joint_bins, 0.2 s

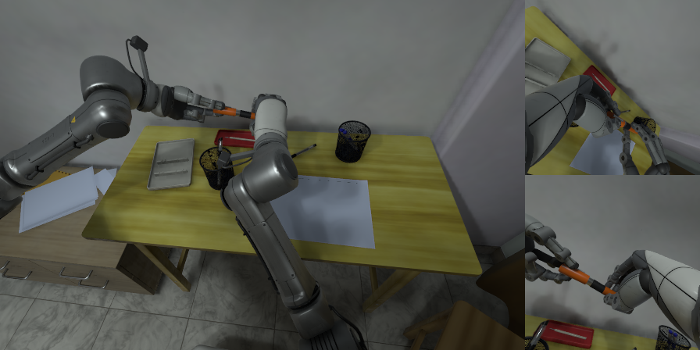R joints 22 11 -27 113 -21 -50 55, 697 -83 221, 70 34 -63, 70 -15 70, 9, tips 16 36 133, 25 61 135, 5 62 135, -10 70 131. L joints 49 37 -40 114 49 -69 142, 687 8 247, 17 -94 -31, -63 -34 69, 6, tips 17 -38 133, 25 -57 134, 6 -64 135, -11 -47 60. Torso joints 651. Base. Camera 199 -199 627, 61 14 -78, 16 -99 -6

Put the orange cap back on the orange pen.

128 128 128 128 128 128 128 0 128 128 128 128 128 128 128 128 128 128 128 128 129 125 126 126 125 128 129 0 127 129 128 128 128 128 128 128 128 128 128 128 128 128 128 128
